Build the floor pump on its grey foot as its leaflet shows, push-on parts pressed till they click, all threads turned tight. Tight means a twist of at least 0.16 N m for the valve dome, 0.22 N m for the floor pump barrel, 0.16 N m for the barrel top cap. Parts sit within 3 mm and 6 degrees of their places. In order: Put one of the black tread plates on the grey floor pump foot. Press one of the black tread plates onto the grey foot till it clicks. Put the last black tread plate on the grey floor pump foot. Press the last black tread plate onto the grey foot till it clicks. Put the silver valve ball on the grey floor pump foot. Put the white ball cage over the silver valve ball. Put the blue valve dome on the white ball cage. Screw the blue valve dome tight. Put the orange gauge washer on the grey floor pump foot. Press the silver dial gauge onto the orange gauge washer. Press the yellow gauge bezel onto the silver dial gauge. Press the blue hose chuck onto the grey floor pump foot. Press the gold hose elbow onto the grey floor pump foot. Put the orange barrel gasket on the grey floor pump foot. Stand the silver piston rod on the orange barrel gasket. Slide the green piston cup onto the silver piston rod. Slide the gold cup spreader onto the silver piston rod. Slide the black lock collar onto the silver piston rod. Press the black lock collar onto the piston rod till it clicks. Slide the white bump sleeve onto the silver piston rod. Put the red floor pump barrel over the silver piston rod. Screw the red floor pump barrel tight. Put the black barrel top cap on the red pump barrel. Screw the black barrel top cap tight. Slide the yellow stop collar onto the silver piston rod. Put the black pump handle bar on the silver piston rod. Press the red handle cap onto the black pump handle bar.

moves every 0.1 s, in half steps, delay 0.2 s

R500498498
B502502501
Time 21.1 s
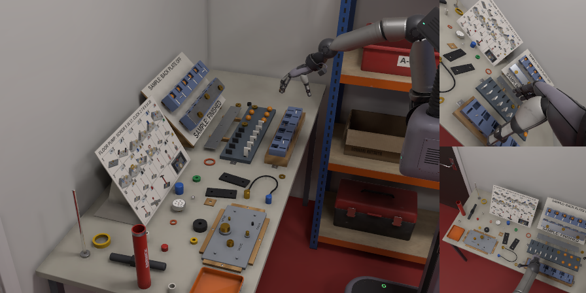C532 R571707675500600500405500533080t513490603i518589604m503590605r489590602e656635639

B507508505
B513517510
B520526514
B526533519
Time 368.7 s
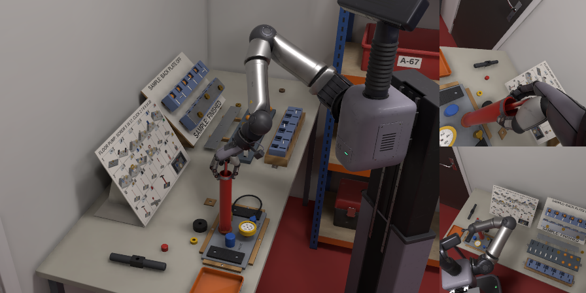C532 R504723567501600500401501515030t514517604i521561605m506561605r492536547e535640631

hold
hold
R504496500502504500500
hold
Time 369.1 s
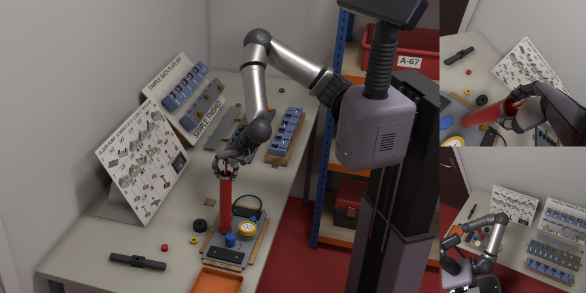C532 R504723567500600500413500550030t514517604i521560605m506560605r492536547e530639619

hold
hold
Rt501517496i498491498m499492497r500501500
Rt500507499i499496499m500497499
R502498500500496500500t500499500i500501500m500501500r500499500
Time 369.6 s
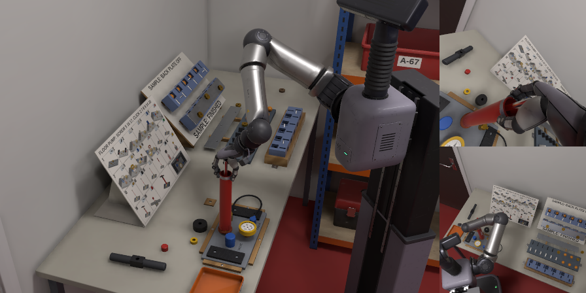C532 R504723567500600500414500551030t514517604i521560605m506560605r492536547e530639619

R502498500500486500500t500498500i500502500m500502500r500499500
R502498500498450500500t500497500i500503500m500503500
R502498500500410500500t500496500i500504500m500504500e532510582
R502498500500380500500t499496500i500504500m500505500r500499503
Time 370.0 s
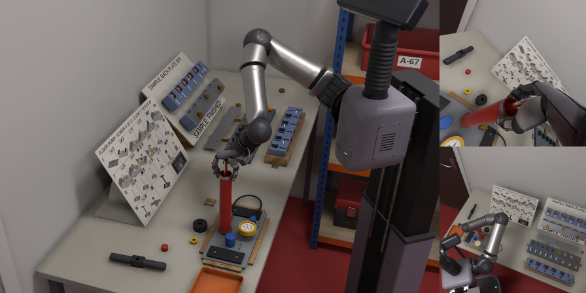C532 R504723567500600500413500549034t514515604i521562605m505562606r492535547e530639619

R504498500500366500500t499498500m500503500r500499504
R504498498500360500500r500499505
R504498496500362502500t499500500r500499505
R502498496498386502500r500500505
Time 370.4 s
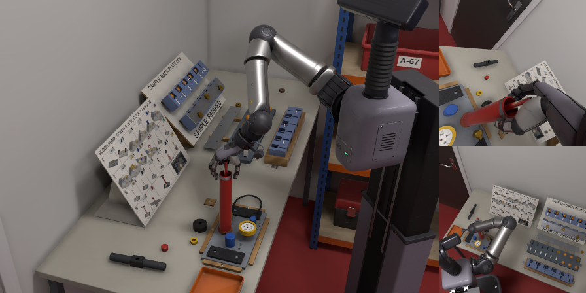C532 R504723568501600501400501496043t514511604i521566605m505567606r492534549e536641633

R500496496496416504500r500500503e531482520
R500496496498438502500
R500496496498450502500i499500500
R500498498500454500500
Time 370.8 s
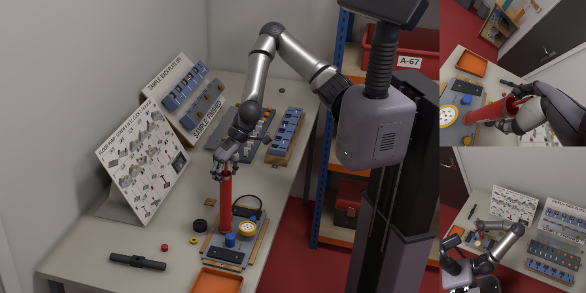C532 R505723568501600501423501436043t513511604i520567605m505567606r492534555e544642644

R500498498500456500500
R496498498500452502500
R496498498500442502500
R498498498498430502500
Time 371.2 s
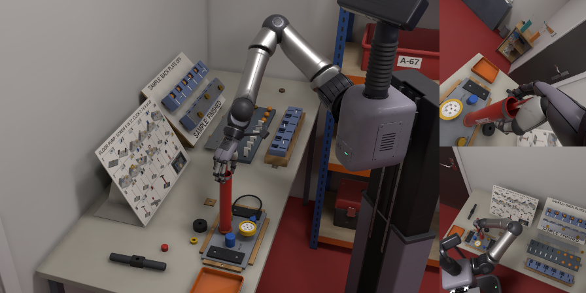C532 R505723567501600500441501419043t513511604i520567605m505567606r492534555e545634639

R502498502498420500500
R502496500498400500500
R504496498500382500500
R502496496498366500500
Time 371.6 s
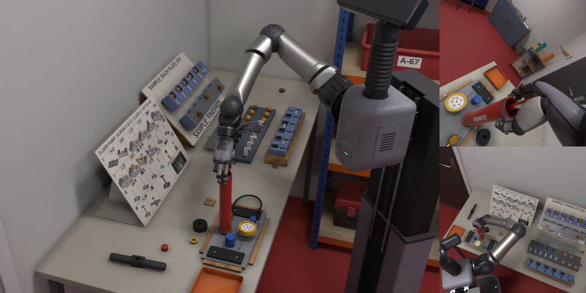C532 R504723567500600501474501403043t513511604i520567605m505567606r492534555e543646646

R502496496496360498500
R502496496496358498500
R502498494496356498500
R504498494498356498500
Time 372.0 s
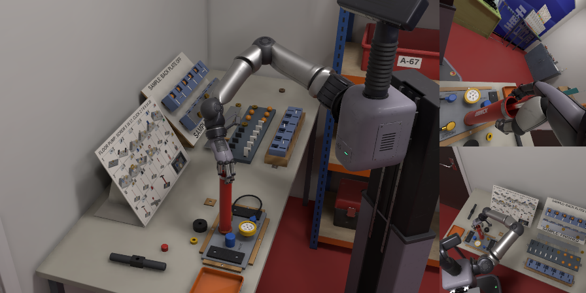C532 R504723568499600502540502408043t513511604i520567605m505567606r492534555e536654641

R504498496500364498500
R504498496500402498500e470488422
R502498498500444498500e487468441
Re499450452
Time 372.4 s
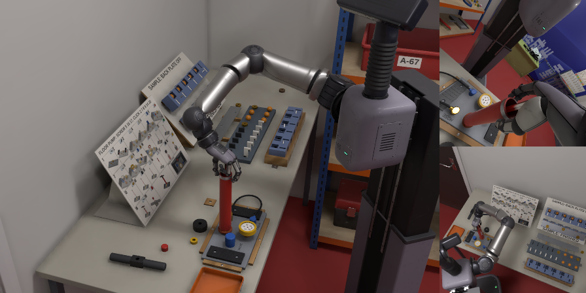C532 R504723567499600500593501463043t513511604i520567605m505567606r492534555e526655626

R502496500e505442454
Re509440452
Re511440449
Re513444445
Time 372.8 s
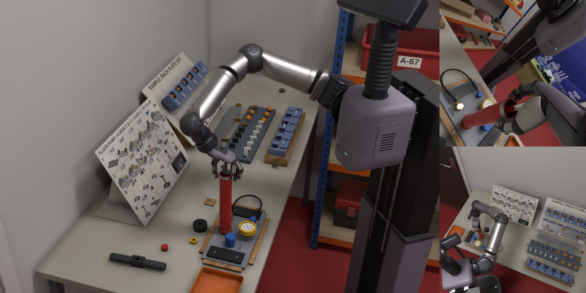C532 R505723567500600500599500487043t513511604i520567605m505567606r492534555e525649617

Rt500505500i500495500m500494500e513452447
R500498500500498502500
Rt500505500i500495500m500494500
Rt500504500i500495500m500494500
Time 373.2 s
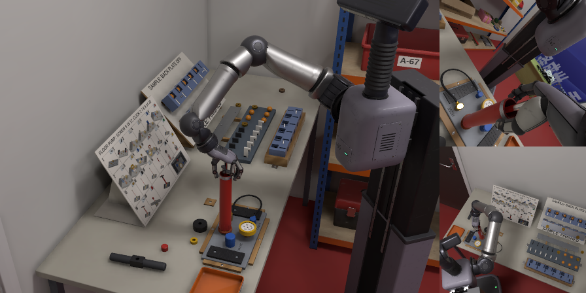C532 R505723567500600500599500487041t513512604i520566605m505566606r492534555e527640609

R502498500500514500500t500499500i500495500m500499499
R502500500500554500500t500502500i500499500m500498499
R502500500500594500500t501511498i500497499m500494498r500500499
R500500500500624500500t501517497i499495499m500492498r500500497e532472570
